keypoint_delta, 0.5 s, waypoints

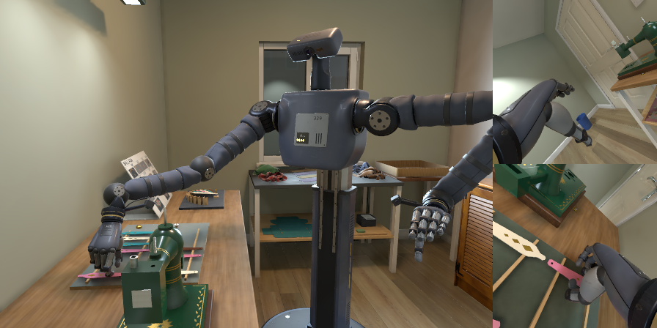R -372 431 818, 0 100 2, 5 1 -100, 18, tips 17 24 106, 17 70 108, 7 44 74, -10 40 66, -22 39 59. L 394 306 690, -43 70 -57, 42 72 56, 96, tips 15 12 123, 21 -106 124, 4 -106 125, -13 -107 122, -28 -104 102. Base. Camera 459, 0 16 99, 100 1 0

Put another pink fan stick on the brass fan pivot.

R499517500500500505500501496t500499501m500500500r500500500l500500500 L500499499500501501499502501 B501500500
